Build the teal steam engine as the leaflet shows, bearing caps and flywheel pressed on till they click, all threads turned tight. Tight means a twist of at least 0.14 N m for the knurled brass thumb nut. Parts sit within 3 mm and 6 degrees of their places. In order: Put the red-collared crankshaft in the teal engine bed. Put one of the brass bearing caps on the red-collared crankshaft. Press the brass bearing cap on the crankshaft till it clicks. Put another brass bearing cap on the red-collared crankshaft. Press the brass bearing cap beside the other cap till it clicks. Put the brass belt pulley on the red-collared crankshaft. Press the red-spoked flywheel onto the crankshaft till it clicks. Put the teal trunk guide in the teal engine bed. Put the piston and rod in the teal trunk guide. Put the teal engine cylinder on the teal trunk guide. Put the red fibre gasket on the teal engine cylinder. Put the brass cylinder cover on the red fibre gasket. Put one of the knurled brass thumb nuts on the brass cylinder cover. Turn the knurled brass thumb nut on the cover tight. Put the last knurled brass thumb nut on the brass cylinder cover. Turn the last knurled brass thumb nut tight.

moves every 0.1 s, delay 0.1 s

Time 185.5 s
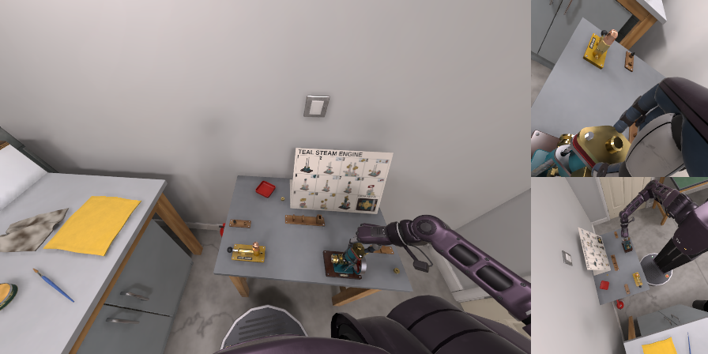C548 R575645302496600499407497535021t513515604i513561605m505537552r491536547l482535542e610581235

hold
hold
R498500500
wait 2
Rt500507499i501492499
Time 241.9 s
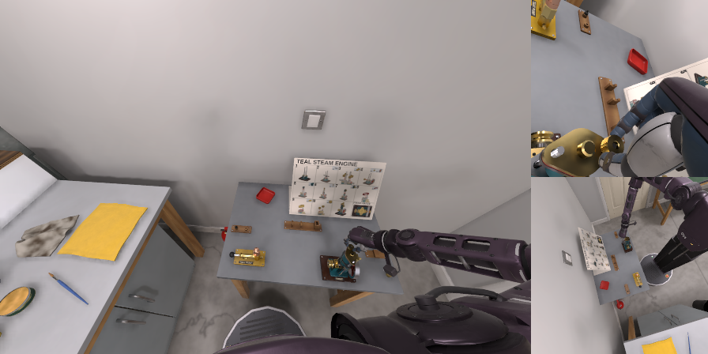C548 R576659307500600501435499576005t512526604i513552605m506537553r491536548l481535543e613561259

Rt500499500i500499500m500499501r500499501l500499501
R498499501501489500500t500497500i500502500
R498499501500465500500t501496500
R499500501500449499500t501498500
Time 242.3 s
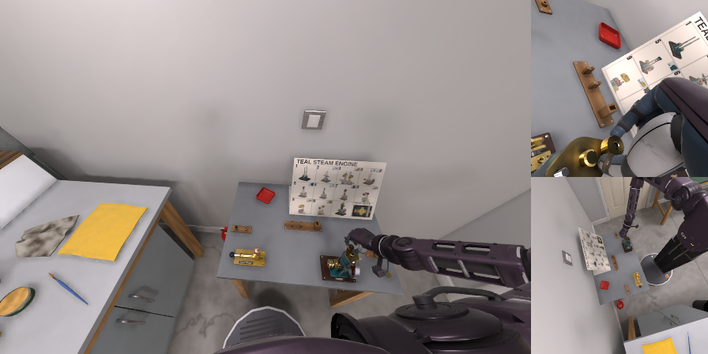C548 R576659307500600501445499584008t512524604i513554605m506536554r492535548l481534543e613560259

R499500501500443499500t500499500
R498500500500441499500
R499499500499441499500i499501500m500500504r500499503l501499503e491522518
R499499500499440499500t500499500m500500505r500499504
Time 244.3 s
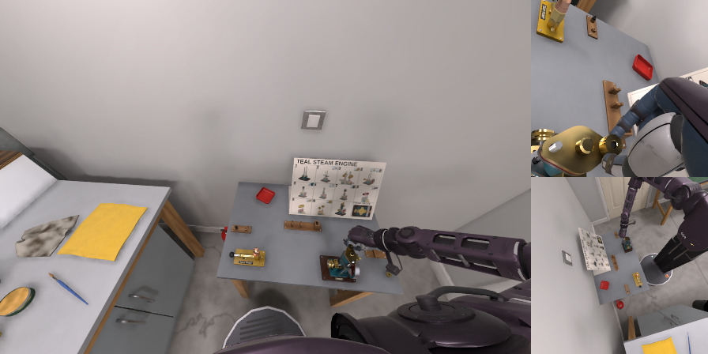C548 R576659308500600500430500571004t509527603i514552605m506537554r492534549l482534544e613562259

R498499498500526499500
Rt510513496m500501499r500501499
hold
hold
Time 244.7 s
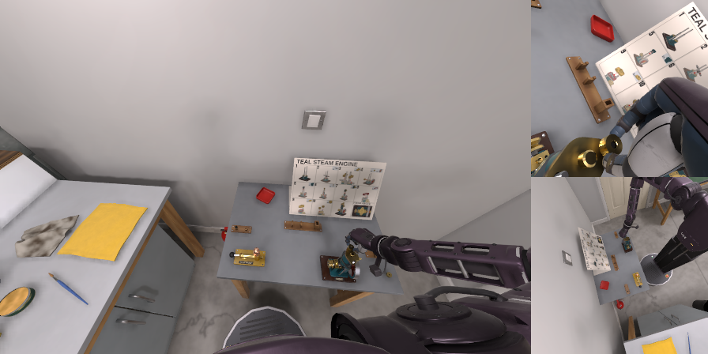C548 R576659307501600500457500590005t509527603i514552605m506538553r492535548l482535543e613560258

Rt504506498i500494498
Rt499500500i500499500
Rt499498500i500502500
Rt500498500
hold
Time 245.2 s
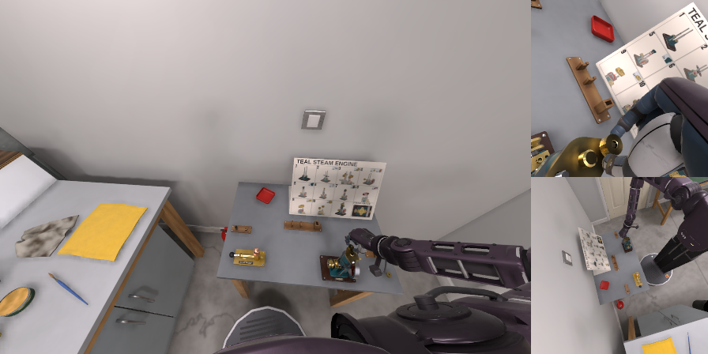C548 R576659307500600500457500590007t508526603i513554605m506538553r492535548l482535543e613560258

hold
R499500501t500499500
R498501501
R498501501500489500500
R498500501500469500500
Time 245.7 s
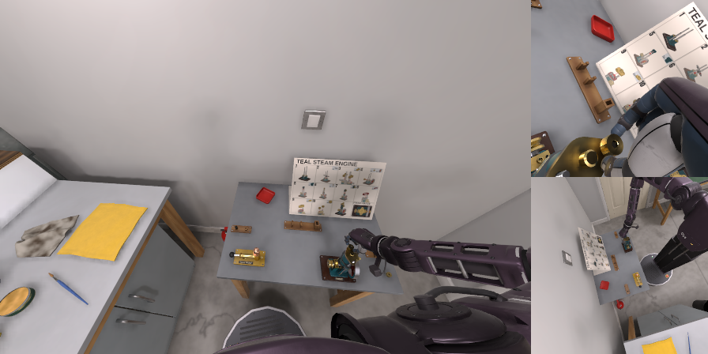C548 R576659307500600500457500590009t509524603i513555605m506538553r492535548l482535543e613561259

R499499501500453500500t502499500i500501500m500499504r500499503l500500501
R499500500500447500500
R499500500499447499500r500500502
R499500500499446499500r500500501l500500501
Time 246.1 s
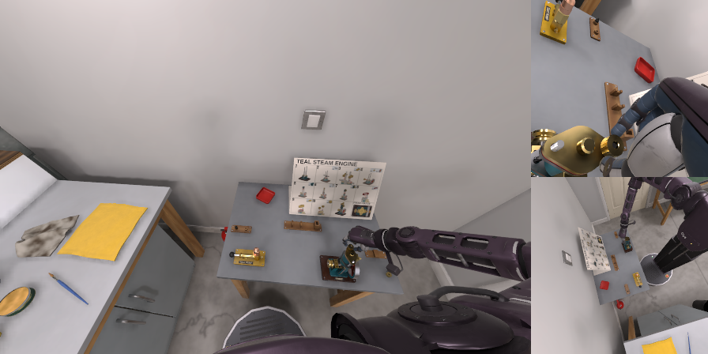C548 R576659308500600501416499554010t510523603i513555605m506537556r492534550l482535544e612563260

R499499500499446499500t501499500m500500502r500500502
R499499500500446500500t501499501i499501500m500500503r500500503l501498503e487523523
R499500500500446500500t501499501m500500504
R499500500500447499500t501499501l500500503
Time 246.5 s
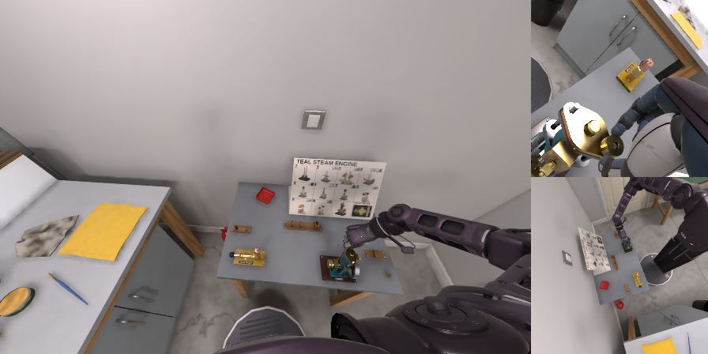C548 R576659307500600501402500482011t511522604i513556605m506537558r492534552l482534545e609571266

R499500500499458499500r500500502l500500502
R499499500499477499500m499500502
Rl500499502
Rr500500501l500500501
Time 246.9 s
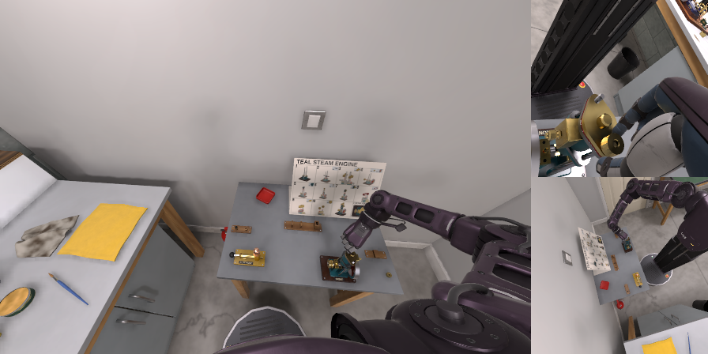C548 R576659307500600500427500432012t512521605i513557605m506537561r492534554l482533549e604577273

Rl500500501
Rt501506500i500497500
R498500500
Ri500496500
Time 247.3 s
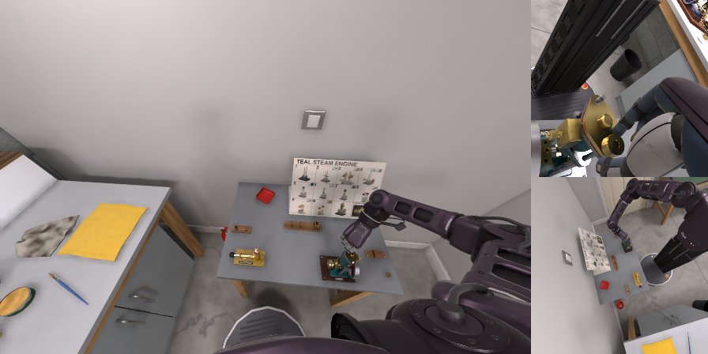C548 R576659307500600500427500432011t512522605i513557605m505536562r492534555l482533550e604577274

Rt500500499i500496501
Rt500499500i500498501
Rt501514495i502489496m500500499r500500499l500500499
Rt503528489i504477489m500500497r500500497l500500498
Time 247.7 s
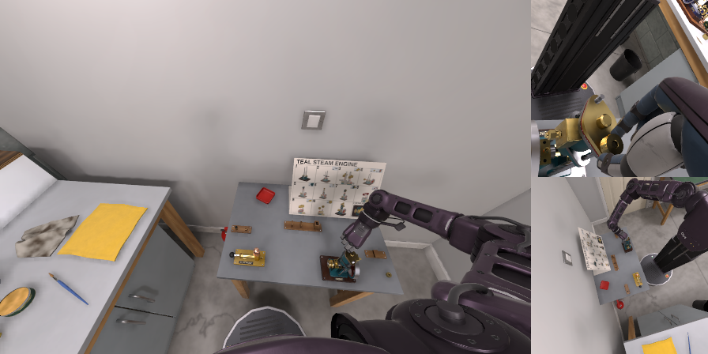C548 R576659307500600500427500432008t513524604i513553606m505536562r492534555l482533550e604577274

Rt505536481i507469482l501500498
R499499499500504500500m500500497l501501498
R499499499500523500500t506534482m500500497r500500498l501501498
R498499499501544500500t508534482r500500498
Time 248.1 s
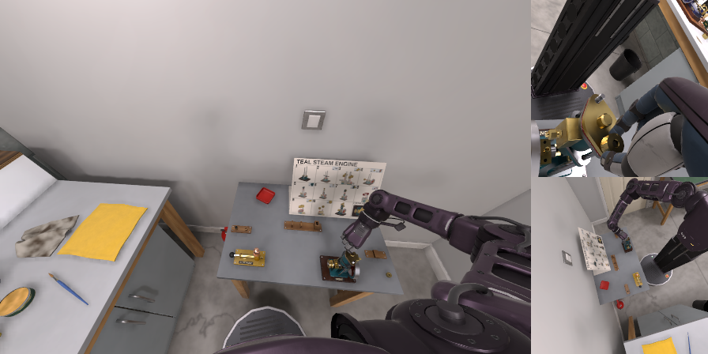C548 R576659307500600500426500433004t511528604i514552605m505537559r492534553l482533548e604577273

R498499499501556500500i506470483m500500497r500500498l500500498
R498499499500560501500t508531484i505476486r500500498l500500498
R497499499500560501500t507529486i504478488m500500498r500500498
R497499499500558500500t507527487i504480489m500500498r500500498l500500498
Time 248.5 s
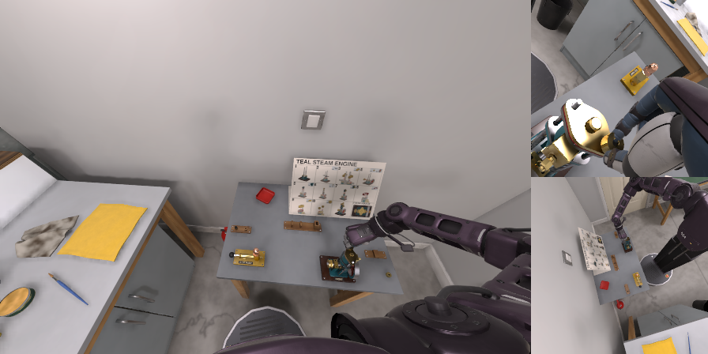C548 R575659307500600501400500497000t509530603i514546603m505537556r492534550l483534545e609570264

R497499499500551500500t508523490i503483491m500500498r499501498
R498499500499541500500t509518494i501488495
R497499501499536500500t509514496i501492497m500501498l500501499
R497499501500527501500t509510498i501495498r500501499
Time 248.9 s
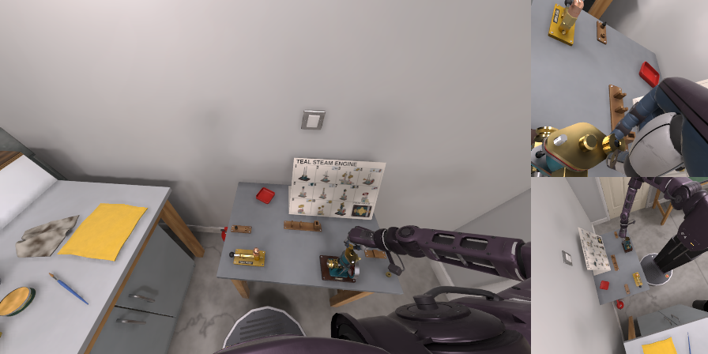C548 R576659307501600501422500563000t506530603i514547604m505537554r492534548l482534544e613562260

Rt506508498i500497498
R496499501499504500500t506506499i500499499m500500501r500501500
Rt503505499m500500502r500500501l500500501
Rt502509498i501494499
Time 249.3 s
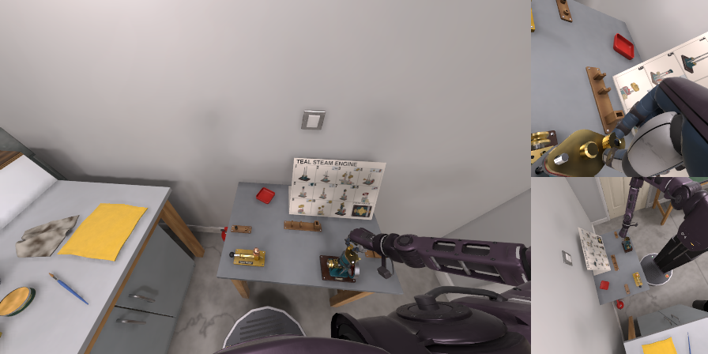C548 R576659307500600501440500580000t512531604i514548604m505538552r492535547l482535543e613561259

Rt502516494i502487495r500500501
Rt501513495i502489496
Rt500503499i501498499
R497499502t499498500i500503500m500500499r500500499
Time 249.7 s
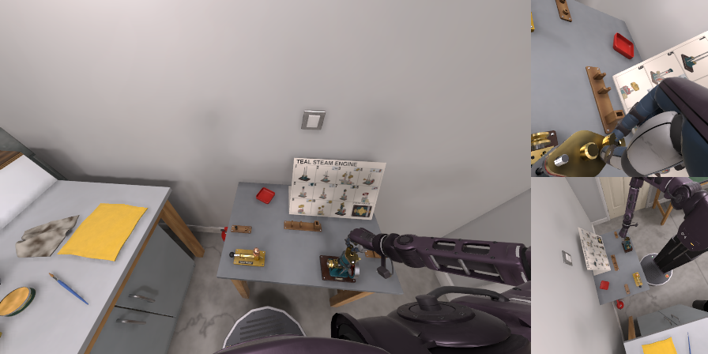C548 R576659307500600501440500580000t514532604i514547604m505538554r492535548l482535544e613561259

Rt499496500i500505500
Rt499495500i499506500
Rt500496500
Rt500497500i499504501m500500501r500500501
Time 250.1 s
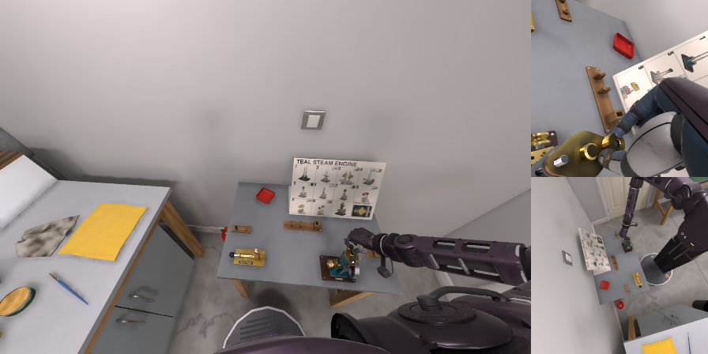C548 R576659307500600501440500580004t513527604i514550604m505538553r492535548l482535544e613561259

Rt500498500
hold
Ri500498500
R499499501500494500500
R498499501500474500500t500499500i500499500m500500501r500500501l500499501
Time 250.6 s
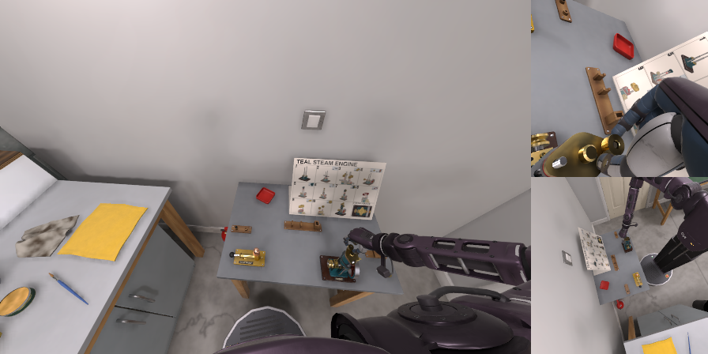C548 R576659307500600501440500580009t513524604i513555605m505538554r492535548l482535544e613561259

R498500501500454500500i500499499
R499500501500443499500
R500500500499440499500
R499499500499440499500e488524523
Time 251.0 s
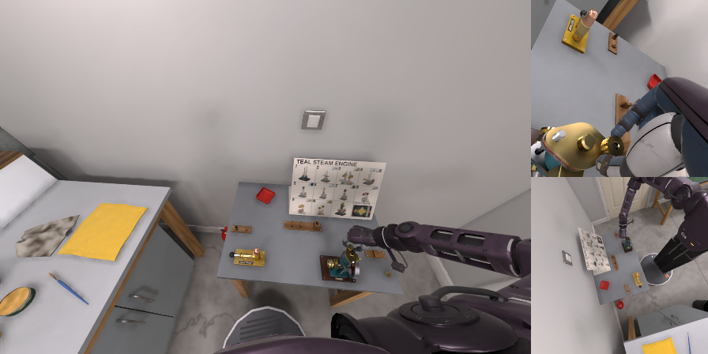C548 R575659308500600501408500538010t513523604i513553604m505537555r492535549l482534545e612564261

R499499500499440499500
R499499500500440500500
R499500500499446499500m500500501
R499500500499466499500
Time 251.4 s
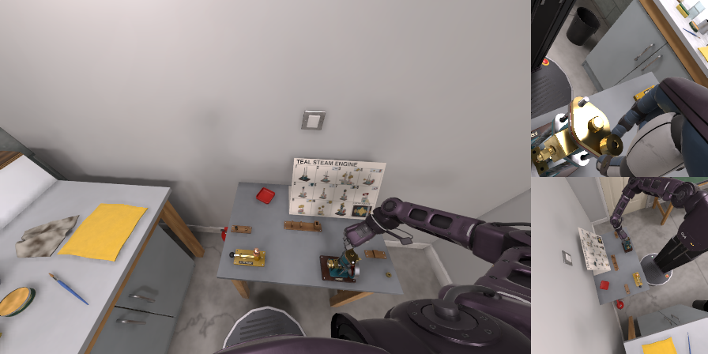C548 R576659307500600501410500457010t513523604i513554604m505538555r492535549l482534545e607574270

hold
hold
Ri501500501
Rt500504500i500498501m500499507r500499506l501499505
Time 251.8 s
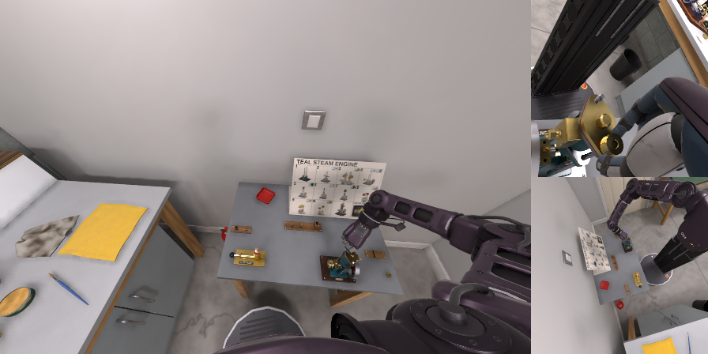C548 R576659307500600500427500432010t513523604i513554604m505537556r492535549l482534545e604577274

hold
Rt500504500i500496500r500499505
Rt500507498i500493498
Rt502520493i503480492m500500498r500500498l500500499
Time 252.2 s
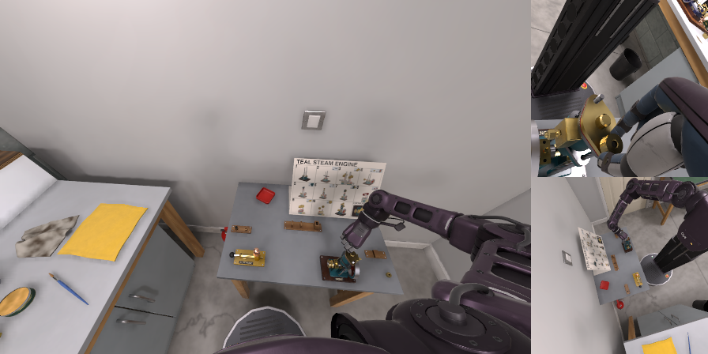C548 R576659307500600500427500432005t513526604i513552605m506536562r492534555l482533550e604577274

Rt504531485i506470484l500500498
R499499499500505500500t505532483i507468481m500500497
R499499499500525500500t505532483m500500497r500500498l501500498
R499500499501546500500i507470482r500500498l501500498
R499499500501557500500t507530485i505473485m500500497r500500498
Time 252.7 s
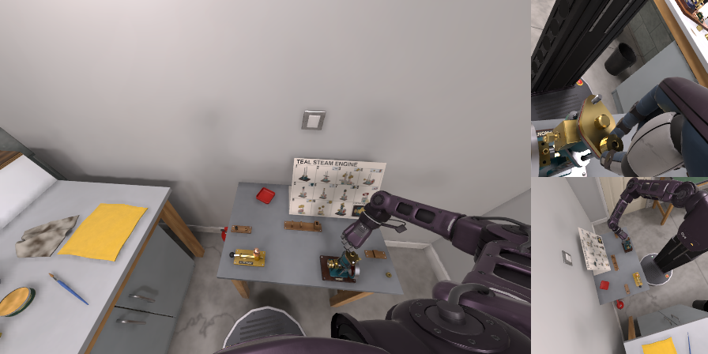C548 R576659307500600500418500442002t510528604i514550605m506537559r492534553l482533548e605576272

R499499501501559501500t508524489i504478489r500500498l500500498
R499498502501560501500t512519493i503483493m500500497r500500498l500500498
R499498503501560500500t516515496i501489496r500500498
R500498504501561500500t519511498i500494498m500500498r500500498l500501498
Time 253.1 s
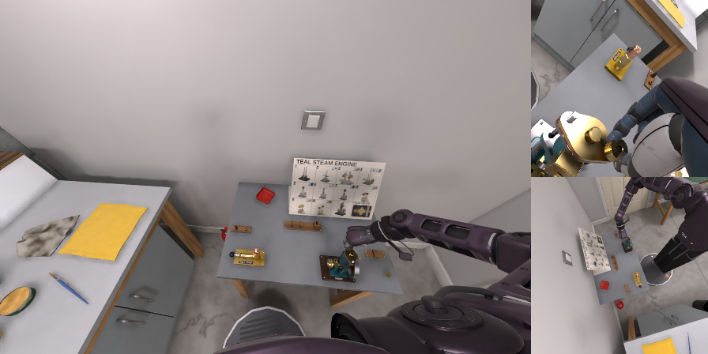C548 R575660307500600500402500519000t499531601i515544603m506537556r492534550l483533545e611567263

R502498505501555500500t516507500i501497499m500500498r500501498
R502498505501534499500t514506500i499501500m500501498
R502499506501514499500t507505500i499500500m500501500l500501500
R503499507t502501500i499502500m500500502r499501501l500500501
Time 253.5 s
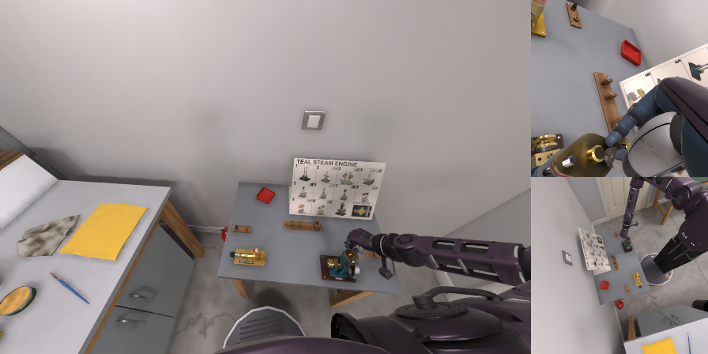C548 R575660307500600500437500578000t511532603i515544604m506537553r492535548l482534543e614562260

Rt501499501i499503501m500500503r499500502l500500502
Rt500498501i499503501m500499503r499500503l500499503
Rm500499503
Ri499501500r500500502l501499502
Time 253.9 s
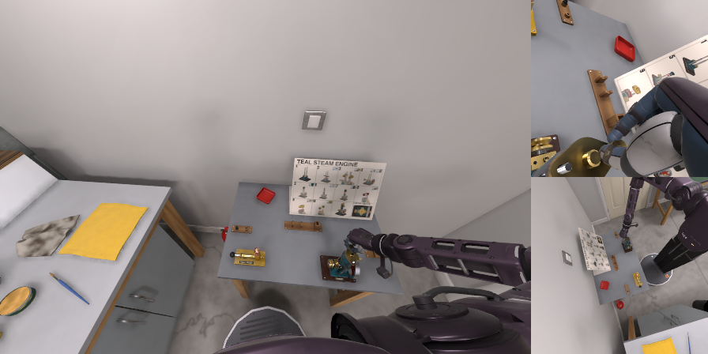C548 R575659307500600501439499579000t515531604i514548605m506537556r491535550l481534545e614561259

Ri500498500m500500502r500500502
Rt497499500i499500500r500499502l501500502
Rt498495500i499505500m499500503r500500502
Rt498493500i499507500m499500503r500500502
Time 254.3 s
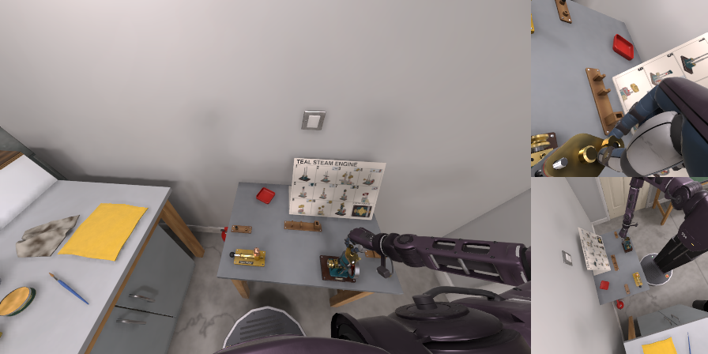C548 R576659307500600501439499580002t514529605i514550606m506537559r491534553l482533548e613561259

Rt499494499i500506499l500500502
Rm500500501r500499502
Ri500501500
hold
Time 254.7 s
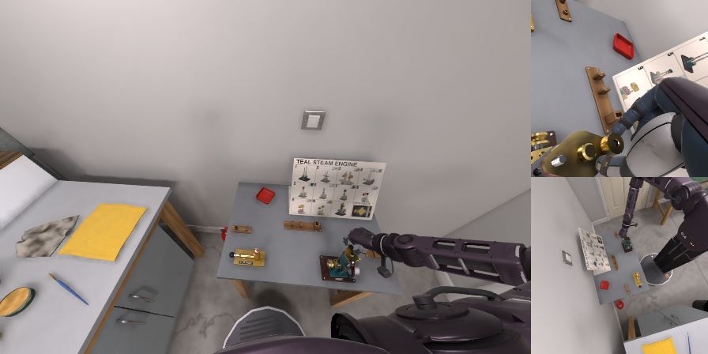C548 R576659307501600501439500579012t513522604i513557605m505537562r491534555l482533550e613561259

hold
hold
R499499501500496500500
R498499501500481500500
R498500501500467500500
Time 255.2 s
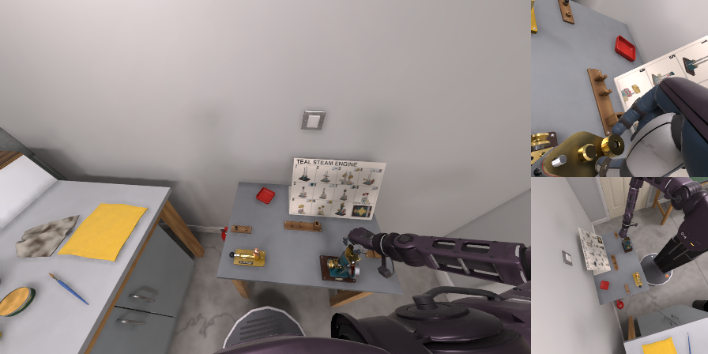C548 R576659307500600501436500577013t513521604i513558606m505537562r491533556l482533550e613561259

R498500501499457500500
R499500501499450499500e494515514
R499499501500444499500
R499499501500441500500
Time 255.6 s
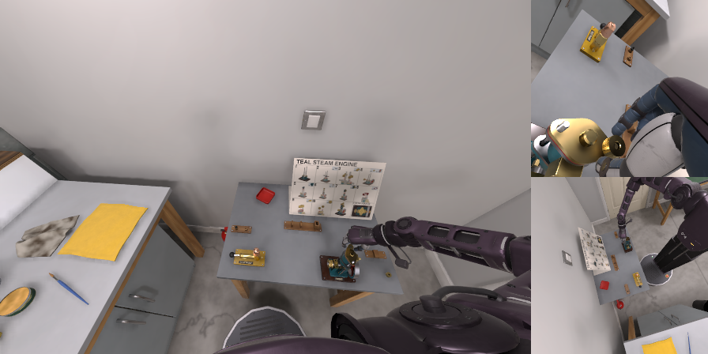C548 R575659308500600501403500524013t513521604i513558606m505537562r491533556l482533550e612565262

R499500499499440499500
R499500500499441499500
R499499500499449499500
R499499500499470499500e490507516
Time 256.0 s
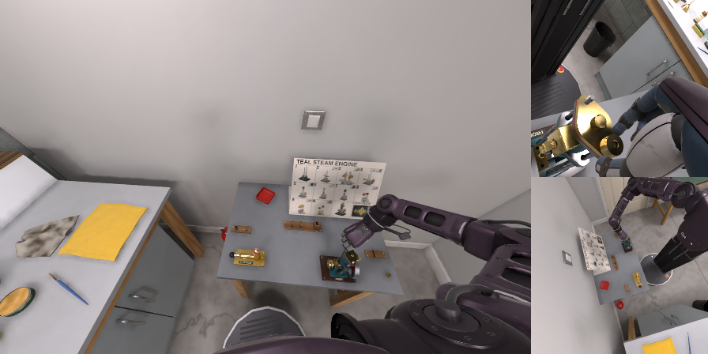C548 R575659308500600501417500445014t513521604i513558606m505537562r492533556l482533550e606574271

hold
R500500498500499500500
hold
Rt500504501i500495500
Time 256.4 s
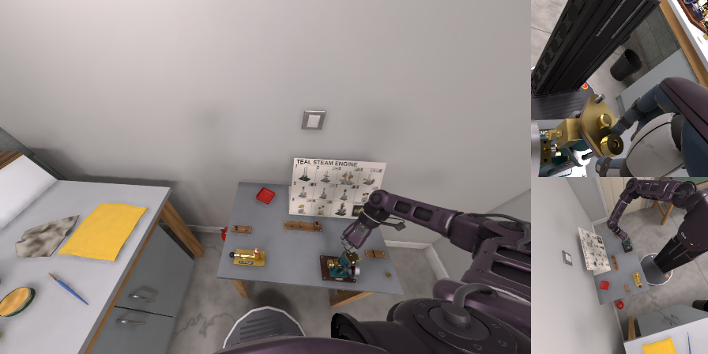C548 R576659307500600500427500432013t513521604i513557606m505537562r492533556l482533550e604576275

hold
Rt500504501i500494500
Rt500503500i500497500
Rt501513496i501487496m500500499r500501499l501500499
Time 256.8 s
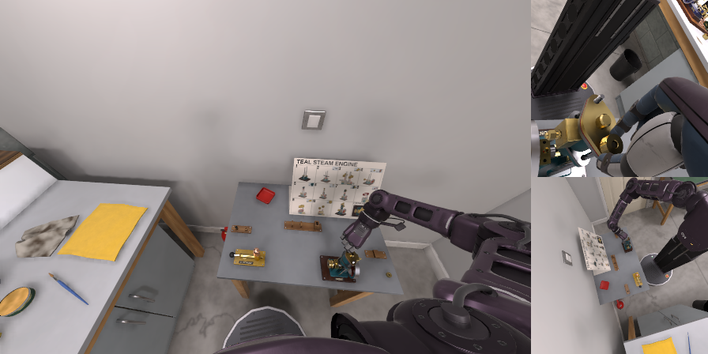C548 R576659307500600500427500432008t513525605i513553606m505537562r492533556l482533550e604576275

Rt502526489i504475488m500500497r500500497l501500498
R499500500500509500500t500505499i500495499m500499500r500501500l501500500
R498500500500530500500t501513496i502487495m500500499r500500499l500500499
R499499499501549500500t503521491i504479490m500500497r500500498l500500498
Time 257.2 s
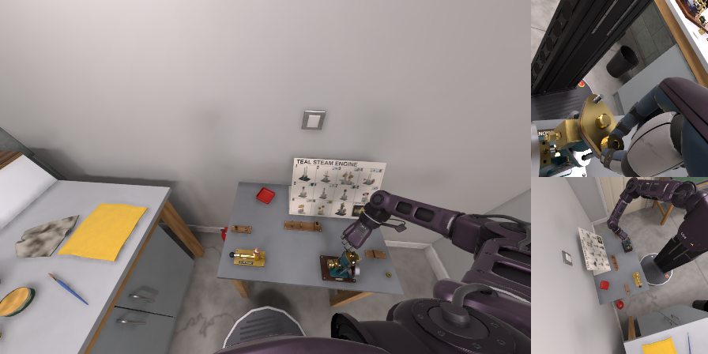C548 R576659307500600500421500438001t512529604i513549605m505537561r492534555l482533549e604576274

R500499499501559500500i504480491m500500497
R499499500500560501500t505517494i503486494m500500497r500500498
R499499502500561501500t509513496i502490496m500500497r500500498l501500498
R499499503501560500500t514509498i500495498r500500498
